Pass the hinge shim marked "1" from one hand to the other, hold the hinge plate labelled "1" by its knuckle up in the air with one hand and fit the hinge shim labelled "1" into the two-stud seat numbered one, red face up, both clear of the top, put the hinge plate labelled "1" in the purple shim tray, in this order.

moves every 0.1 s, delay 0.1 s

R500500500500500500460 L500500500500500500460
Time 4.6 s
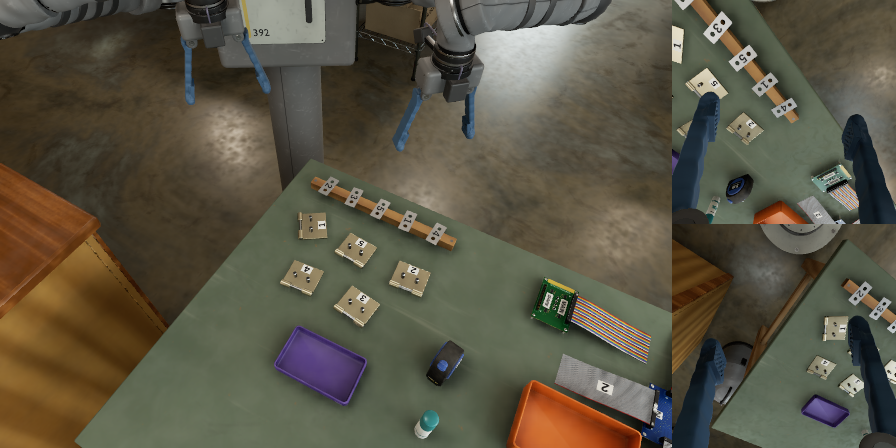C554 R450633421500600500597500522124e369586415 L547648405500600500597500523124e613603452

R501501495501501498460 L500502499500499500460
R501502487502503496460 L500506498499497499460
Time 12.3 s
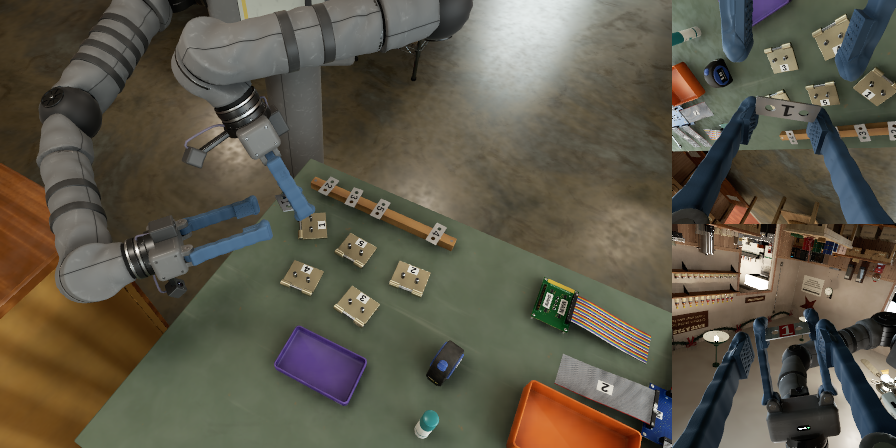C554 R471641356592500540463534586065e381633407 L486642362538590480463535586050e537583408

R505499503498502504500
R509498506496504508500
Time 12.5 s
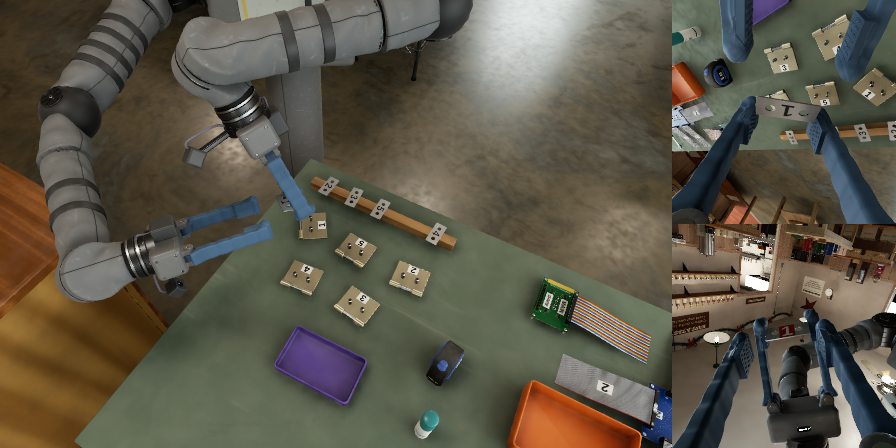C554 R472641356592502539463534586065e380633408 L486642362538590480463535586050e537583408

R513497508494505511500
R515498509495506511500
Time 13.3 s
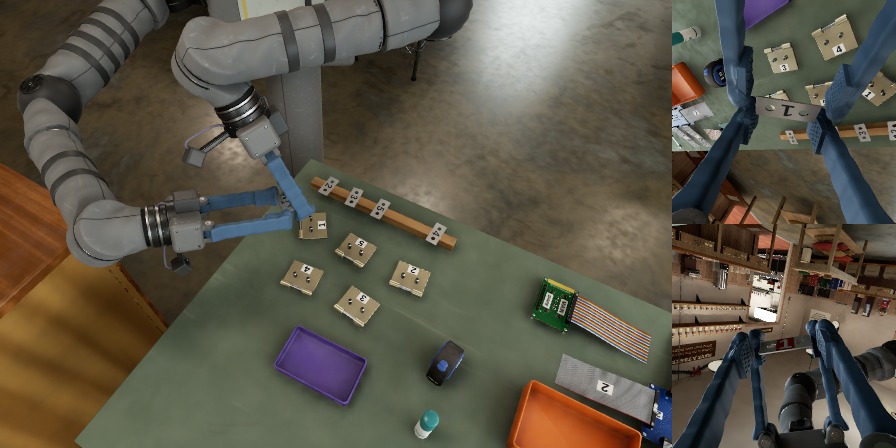C554 R479641360593518532464535587065e373629410 L486642362538590480463535586050e537583408

hold
R500500500500500500483
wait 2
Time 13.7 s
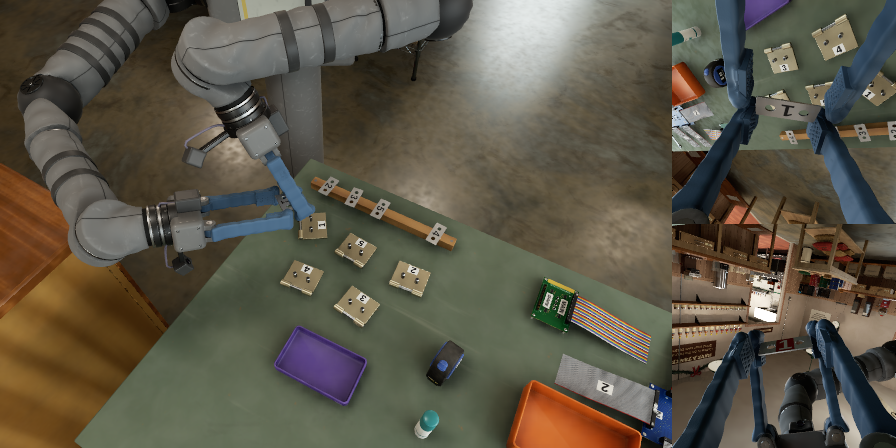C554 R479641360593518532464535587065e373629410 L486642362538590480463535586050e537583408

hold
hold
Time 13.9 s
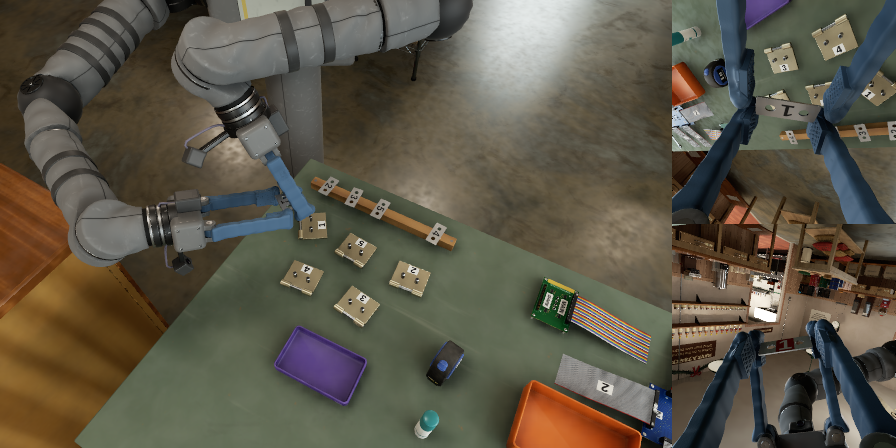C554 R479641360593518532464535587054e373629410 L486642362538590480463535586050e537583408

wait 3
L500500500500500500516
hold
hold
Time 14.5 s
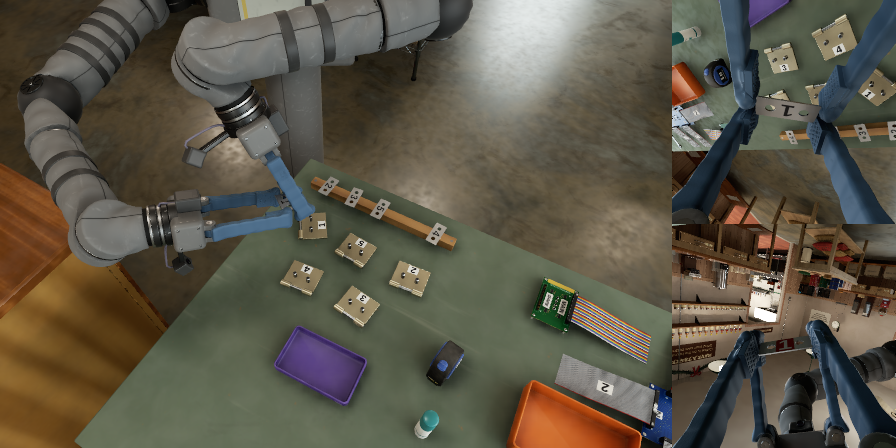C554 R479641360593518532464535587054e373629410 L486642362538590480463535586050e537583408

hold
hold
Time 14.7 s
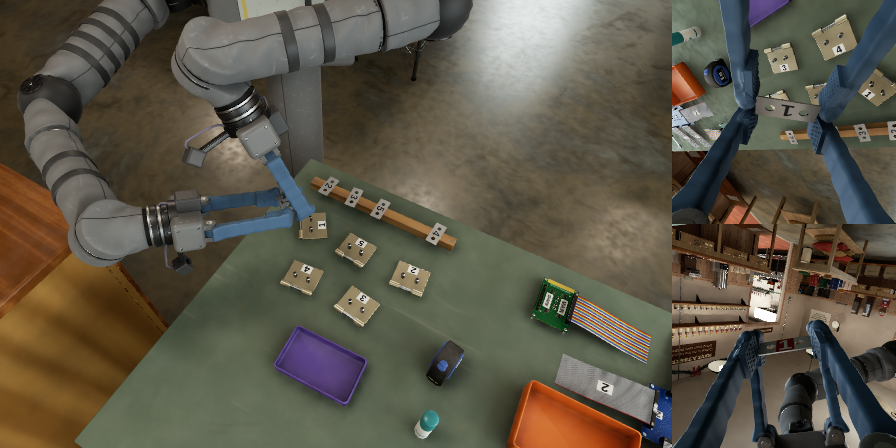C554 R479641360593518532464535587054e373629410 L486642362538590480463535586066e537583408

hold
R496500499 L503498502
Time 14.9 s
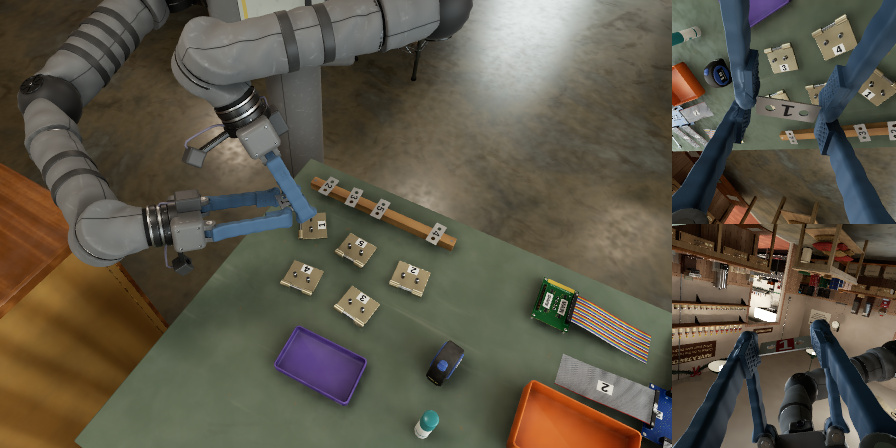C554 R479641360593518532464535587054e373629410 L486642362538590480463535586066e537583408

R490499497 L508495505
R479502497496500499500 L513495511501500501518
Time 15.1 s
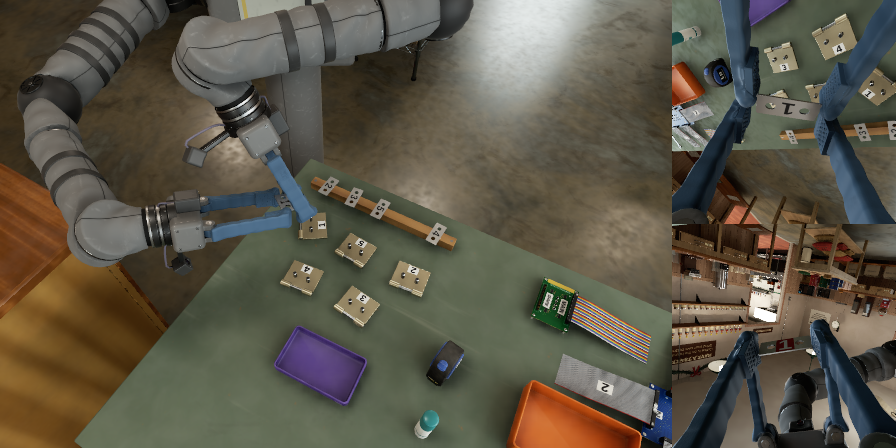C554 R478641360593517532464535587054e373629410 L487642363538590480463535586066e539582408

R468509499491501497500 L516499517502502503500
R459519503486502496500 L512512522504504507500
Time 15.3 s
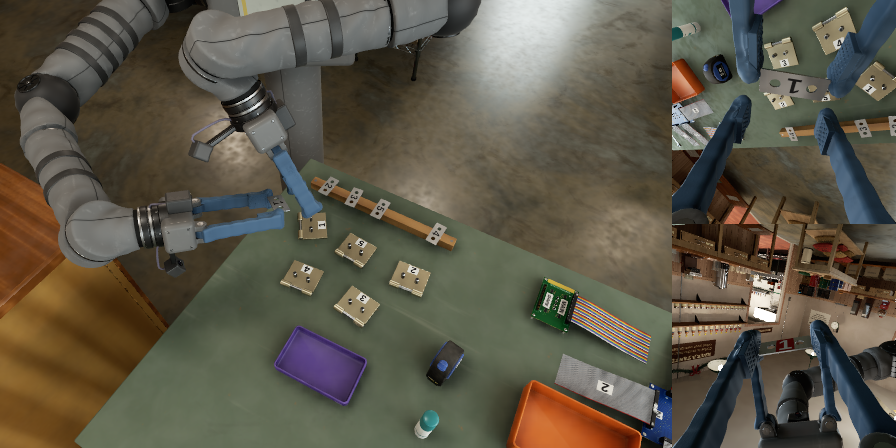C554 R473641359594518530465539585054e370629411 L489641365537591480463534587075e543582409

R454527507482503494500 L503530526506507512500
R455529509480504494500 L494545527507509516500
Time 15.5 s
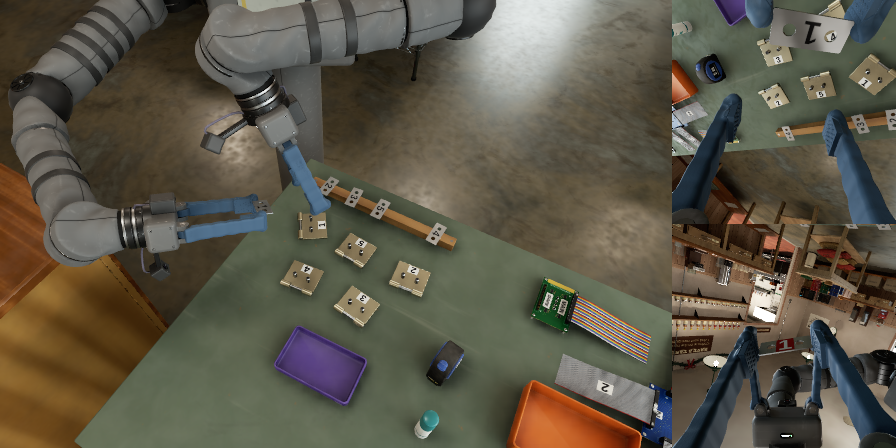C554 R465646360595518527468548581054e363632416 L490645370531593481465529589084e549586408

R460527509479504493500 L489552528508511518500e537561495
R471520507478504494500 L487554528507512519500e535566499
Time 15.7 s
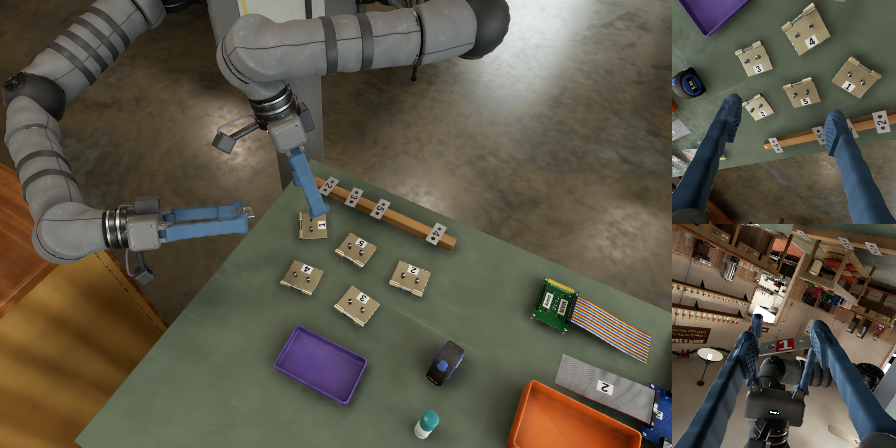C554 R458651362596517522472560575054e357635422 L489654374520597484468522592084e556596407

R483512504477504495500 L487554528507512519500e534568504
R493505501477504495500 L487554528506511519500e533568509
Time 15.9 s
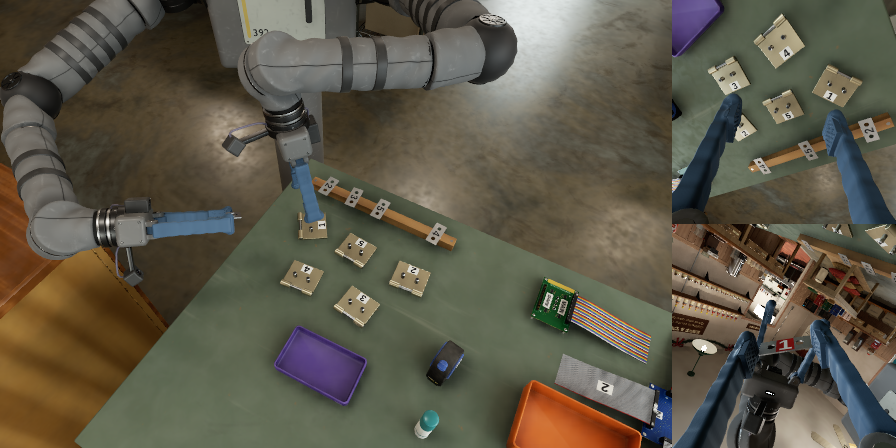C554 R454653363597516517477570567054e353638426 L486663379507599487473515595084e562607408

R498501500477505496500 L487554528506512519500
R500500499478505496500 L487554528505512520500
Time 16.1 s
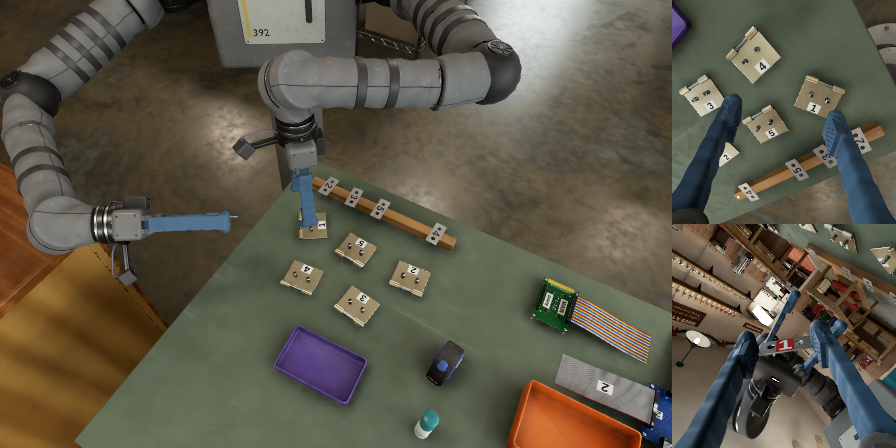C554 R454654363598515511481582554054e351639428 L483675385493599491480508598084e567619410

R500500499478505497500 L487553528505512520500
R500500499480504497500 L489547525504510518500
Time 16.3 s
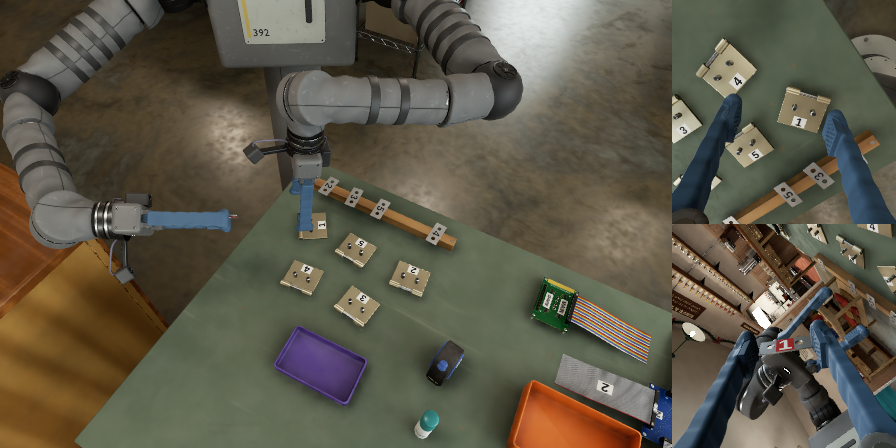C554 R454654363599515507483587546054e349641431 L482682389483598493485504599084e573630413

R500499499484504498500 L491537520503508514500
R499500499489503499500 L494524513502505510500
